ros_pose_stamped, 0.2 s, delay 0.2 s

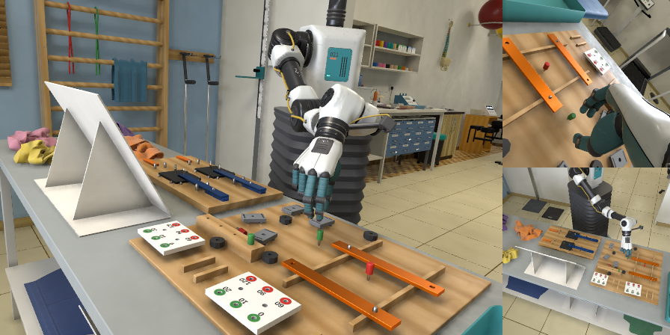R 677 -250 74, 0 0 -100, 77 -64 0, 35, tips 15 22 124, 24 71 126, 6 72 125, -10 40 66, -21 39 59. Base. Camera 1314 -513 315, -95 18 -24, 17 98 7
pose: {position: {x: 0.6766, y: -0.2501, z: 0.0745}, orientation: {x: -0.905, y: -0.425, z: -0.002, w: 0.001}}
gripper: {position: 0.0351}
thumb: {thumb_x: 0.0151, thumb_y: 0.0215, thumb_z: 0.1244}
index: {index_x: 0.0237, index_y: 0.0714, index_z: 0.1256}
middle: {middle_x: 0.0064, middle_y: 0.0719, middle_z: 0.1251}
ring: {ring_x: -0.0102, ring_y: 0.0400, ring_z: 0.0659}
little: {little_x: -0.0212, little_y: 0.0395, little_z: 0.0590}
base: {forward: 0.0000, left: 0.0000, turn_left: 0.000}

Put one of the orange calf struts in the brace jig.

pose: {position: {x: 0.6748, y: -0.2513, z: 0.0753}, orientation: {x: -0.905, y: -0.426, z: -0.003, w: 0.001}}
gripper: {position: 0.0348}
thumb: {thumb_x: 0.0151, thumb_y: 0.0211, thumb_z: 0.1244}
index: {index_x: 0.0236, index_y: 0.0714, index_z: 0.1258}
middle: {middle_x: 0.0064, middle_y: 0.0711, middle_z: 0.1251}
ring: {ring_x: -0.0103, ring_y: 0.0399, ring_z: 0.0658}
little: {little_x: -0.0209, little_y: 0.0395, little_z: 0.0591}
base: {forward: 0.0184, left: 0.0143, turn_left: -0.023}
